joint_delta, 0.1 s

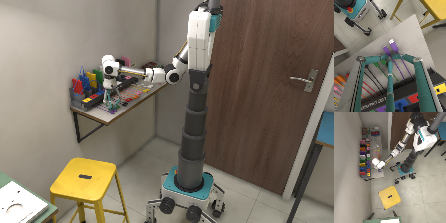R joints 21 -13 -28 79 0 -104 13, 521 20 836, 0 0 -100, 96 30 0, 12, tips 0 -13 200, 11 6 199, -11 6 199. Torso joints 521. Base. Camera -278 1327 1737, 27 -81 -52, -94 -34 4

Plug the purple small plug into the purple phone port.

R498501500491501512501501t500500499i500500500m500500500 B500500500
